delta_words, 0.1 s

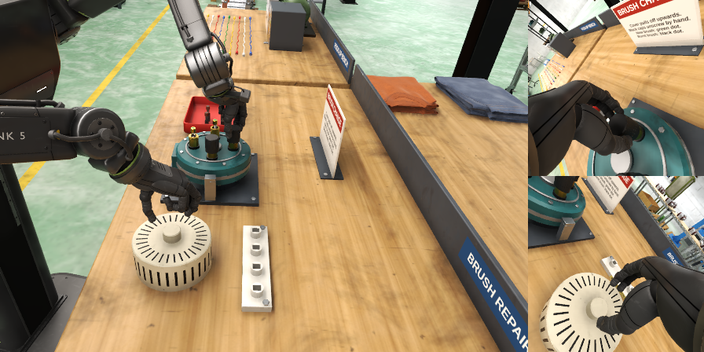R -131 436 515, 0 100 0, 91 0 41, 46, tips 12 10 104, 20 68 105, 6 69 105, -9 33 56, -18 32 50. L -40 420 802, 0 100 0, -38 0 -93, 29, tips 12 -17 104, 20 -58 105, 5 -59 105, -8 -34 55, -18 -33 50. Base. Camera 1435, 4 56 83, 100 -7 0

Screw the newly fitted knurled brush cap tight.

R right 0t500500500i500500500m500500500r500500500l500500500 L up 2 near 3 ccw 2 close 18t502489498i499504499m500504499r500500499l501500499
